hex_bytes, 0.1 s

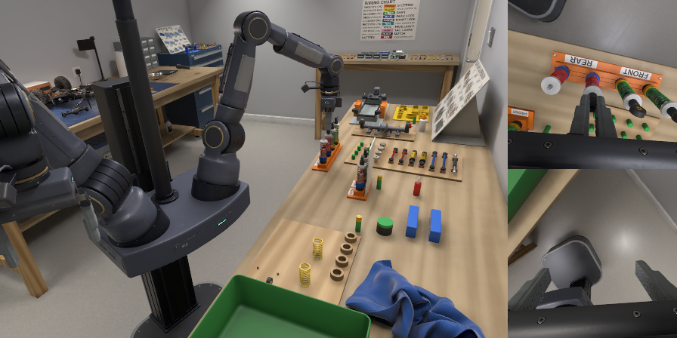R -345 334 427, 1 100 0, -92 1 -40, 110. L 247 445 1186, 0 100 0, 31 0 95, 7. Base. Camera 589, -3 45 89, 100 7 0

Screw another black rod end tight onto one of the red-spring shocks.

8008058018008008000008027FA806800800800FFF800800800
